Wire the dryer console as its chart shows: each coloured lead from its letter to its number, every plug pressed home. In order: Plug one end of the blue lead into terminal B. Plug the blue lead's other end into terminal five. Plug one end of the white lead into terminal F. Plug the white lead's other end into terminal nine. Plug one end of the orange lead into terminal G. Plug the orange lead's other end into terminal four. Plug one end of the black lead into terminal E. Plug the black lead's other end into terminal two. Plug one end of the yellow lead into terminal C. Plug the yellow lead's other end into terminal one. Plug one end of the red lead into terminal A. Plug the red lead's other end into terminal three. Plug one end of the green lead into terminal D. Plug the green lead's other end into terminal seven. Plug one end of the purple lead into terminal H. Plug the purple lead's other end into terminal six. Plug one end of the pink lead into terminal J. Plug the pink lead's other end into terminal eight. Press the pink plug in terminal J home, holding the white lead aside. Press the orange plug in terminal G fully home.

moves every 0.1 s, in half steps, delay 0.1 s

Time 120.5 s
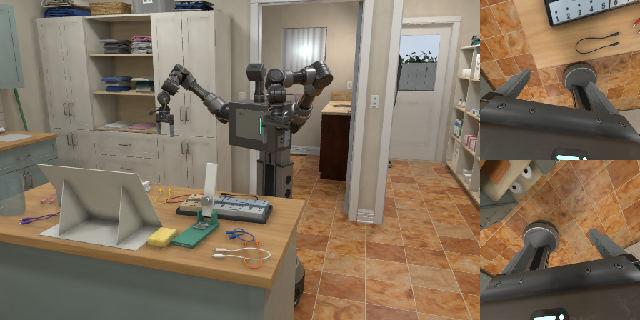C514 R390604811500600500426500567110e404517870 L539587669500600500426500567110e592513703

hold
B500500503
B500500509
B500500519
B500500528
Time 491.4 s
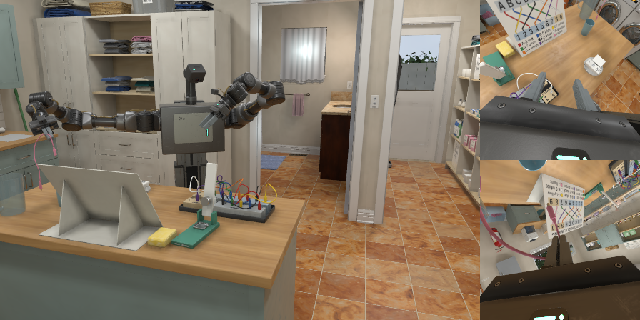C514 R294578662557546432582477553003e276573761 L458568668430566474465500594053e544536739

R564460481486502489500
R577462477484502488500
R594466476480500485500e495512519
R608468477479496483500
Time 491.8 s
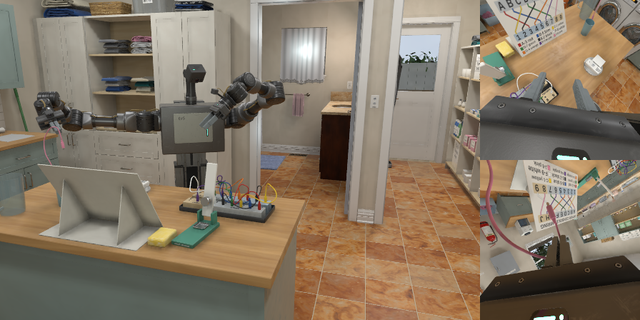C514 R307569658559536428581476554003e275573765 L458568669430566474465500594053e544536738

R622470480482492484500
R632472482483490486500
R640468487485486487500
R642466495489480490500 L502500499
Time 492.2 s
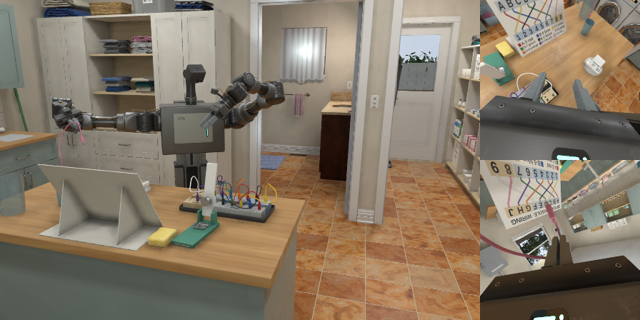C514 R332563654566519427575475561003e276575763 L458568669430567474465500594053e544536739

R642462501492474492500
R640462506497470497500
R640458515501466502500e540482406
R640454522504462505500e546472401
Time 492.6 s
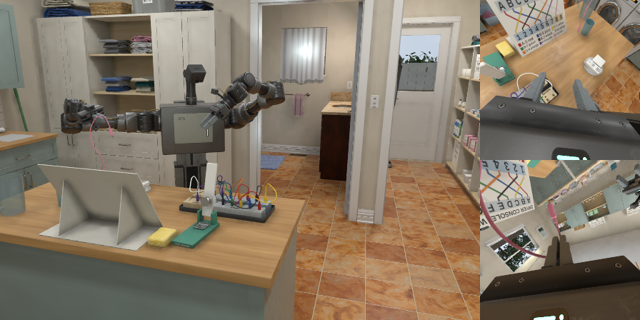C514 R361556654578512439562474574003e280575748 L458568668430566474465500594053e543536739

R638450527504462509500
R636452528505462511500
R636450528506462513500
R635448529505464515500
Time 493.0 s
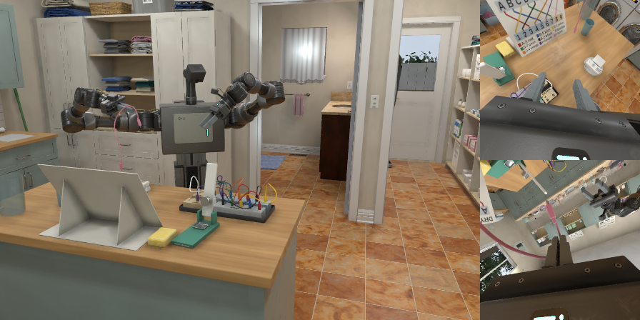C514 R391546659591518463541475588003e292568726 L458568668430566474465500594053e544536738

R630448528504468518500
R623450527504472520500e605414437
R612452526504476518500e603410455
R597456523501480517500
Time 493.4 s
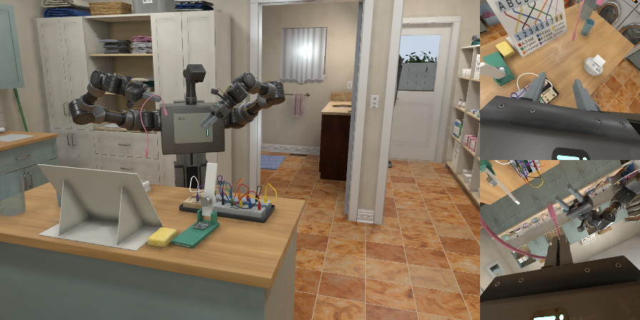C514 R418535665594531486522475594003e314552709 L458568668430566474465500594053e544536738

R582462519500486515500
R569468513500490515500
R555474511501492513500
R543480509500494509500
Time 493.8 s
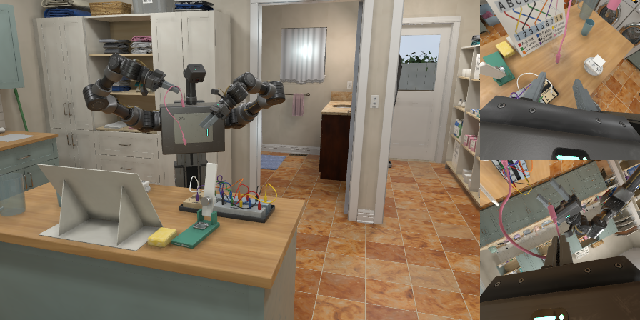C514 R436527669591542498513476596003e333536705 L459568668430566474465500594053e544536738

R529486507499496507500
R517490504
hold
R500498500500500500500
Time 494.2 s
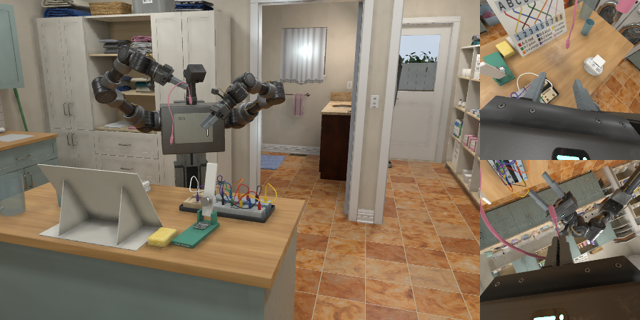C514 R443524671588547501511477597003e342529705 L459568668430566474465500594053e544536738

hold
hold
R501500502
hold
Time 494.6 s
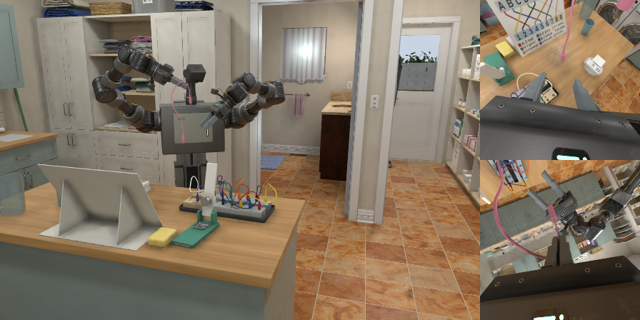C514 R443524670588547501511477597003e342529705 L458568668430566474465500594053e544536738

L501498502
hold
hold
hold
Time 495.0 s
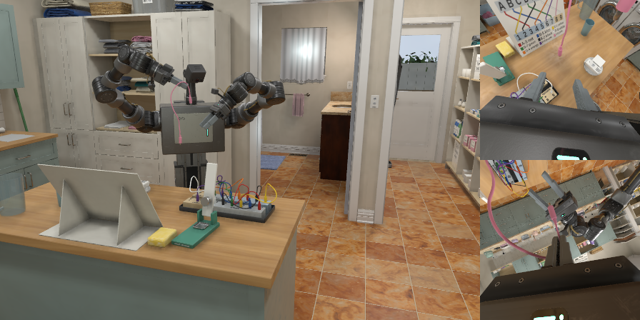C514 R443524671588547501511477597003e342529705 L459567668430566474465500594053e544536739

hold
hold
hold
hold
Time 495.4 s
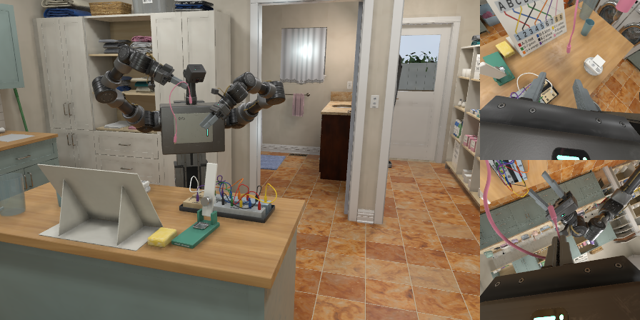C514 R443524671588547501511477597003e342529705 L459567669430566474465500594053e544536739

hold
hold
hold
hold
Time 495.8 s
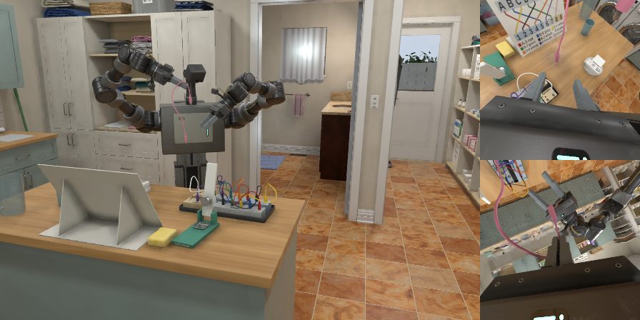C514 R443524671588547501511477597003e342529705 L459567669430566474465500594053e544536739

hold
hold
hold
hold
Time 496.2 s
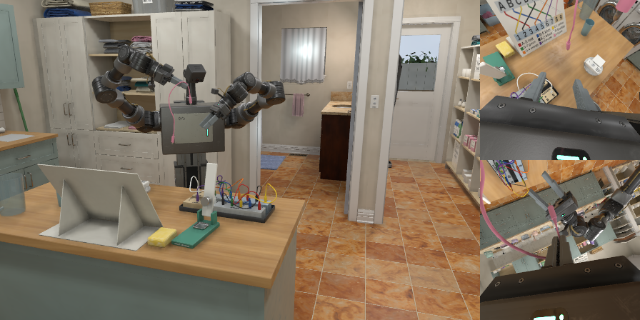C514 R443524671588547501511477597003e342529705 L459567669430566474465500594053e544536739

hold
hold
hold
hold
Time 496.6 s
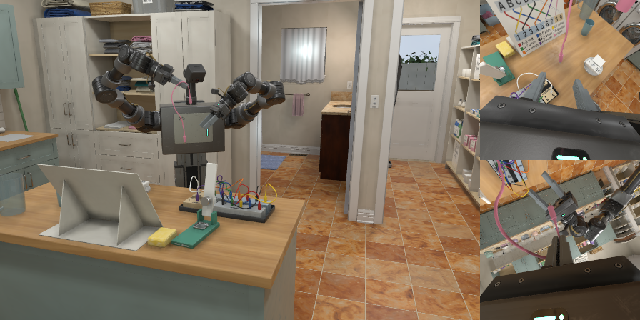C514 R443524671588547501511477597003e342529705 L459567669430566474465500594053e544536739

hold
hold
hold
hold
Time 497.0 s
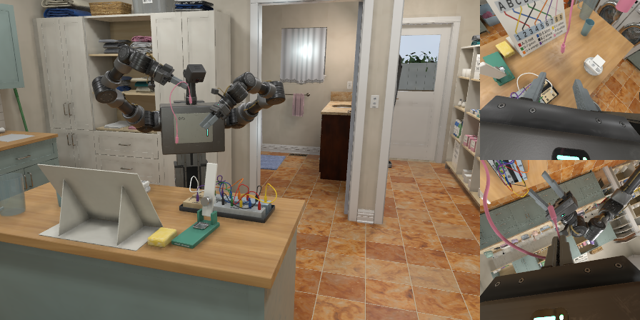C514 R443524671588547501511477597003e342529705 L459567669430566474465500594053e544536739

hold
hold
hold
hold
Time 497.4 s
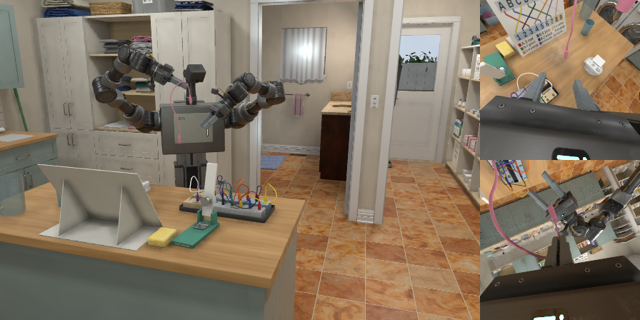C514 R443524671588547501511477597003e342529705 L459567669430566474465500594053e544536739

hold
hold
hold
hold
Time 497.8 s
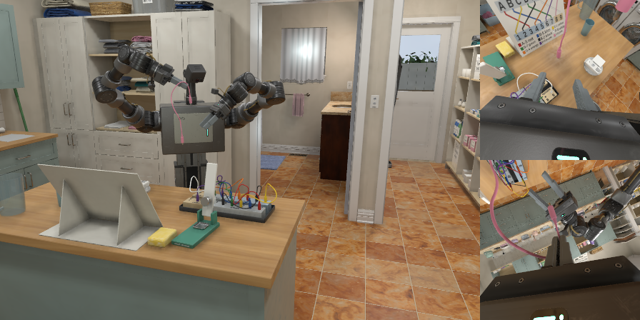C514 R443524671588547501511477597003e342529705 L459567669430566474465500594053e544536739

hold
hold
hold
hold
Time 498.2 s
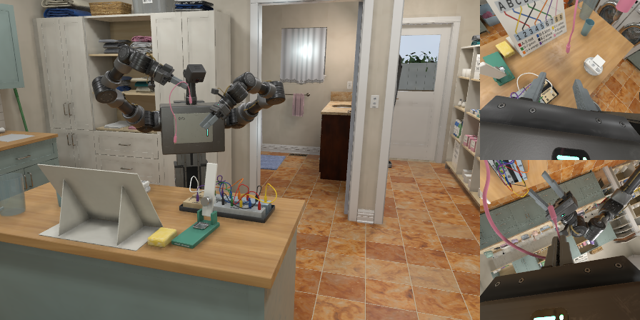C514 R443524671588547501511477597003e342529705 L459567669430566474465500594053e544536739

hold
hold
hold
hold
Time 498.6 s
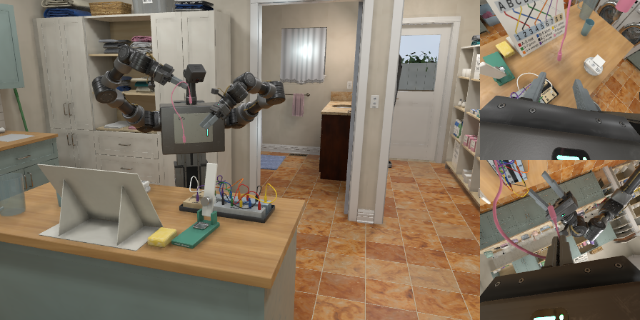C514 R443524671588547501511477597003e342529705 L459567669430566474465500594053e544536739

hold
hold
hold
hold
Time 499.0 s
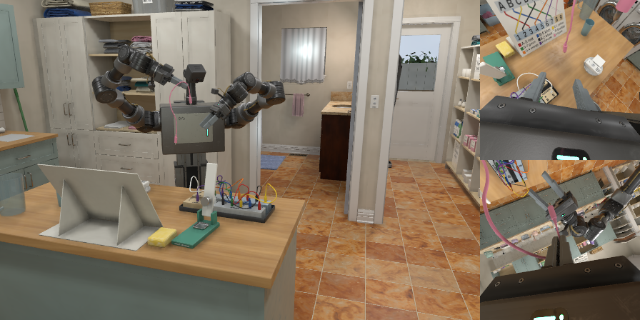C514 R443524671588547501511477597003e342529705 L459567669430566474465500594053e544536739

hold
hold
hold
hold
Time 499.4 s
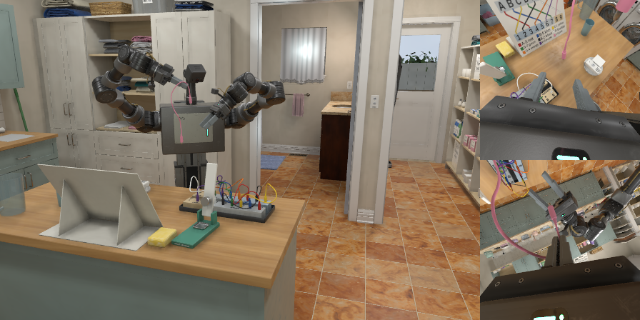C514 R443524671588547501511477597003e342529705 L459567669430566474465500594053e544536739

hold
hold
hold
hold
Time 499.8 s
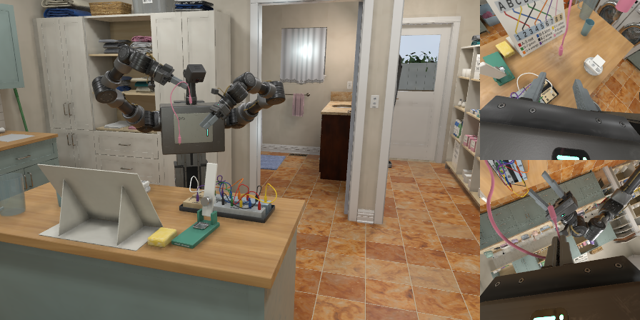C514 R443524671588547501511477597003e342529705 L459567669430566474465500594053e544536739

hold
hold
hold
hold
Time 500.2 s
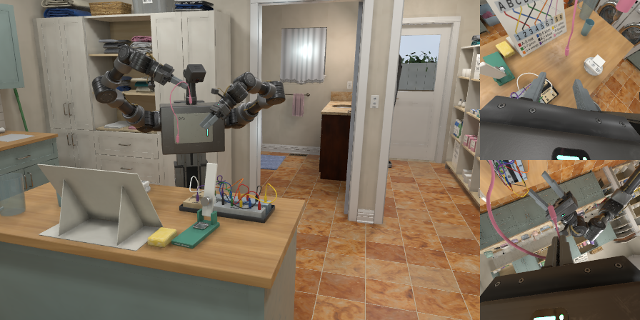C514 R443524671588547501511477597003e342529705 L459567669430566474465500594053e544536739

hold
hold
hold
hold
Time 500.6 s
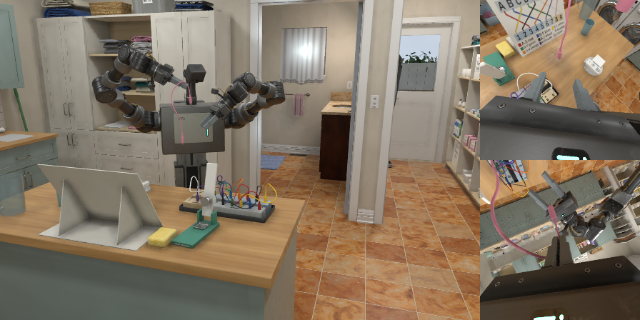C514 R443524671588547501511477597003e342529705 L459567669430566474465500594053e544536739

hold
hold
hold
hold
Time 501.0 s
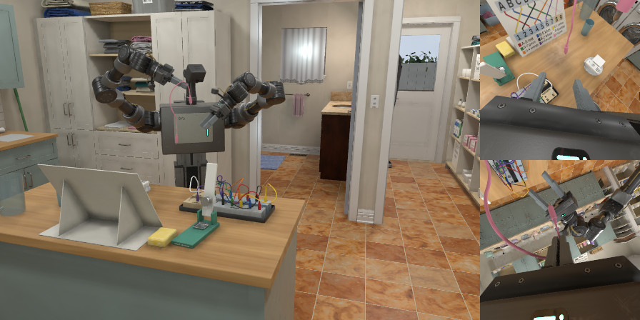C514 R443524671588547501511477597003e342529705 L459567669430566474465500594053e544536739

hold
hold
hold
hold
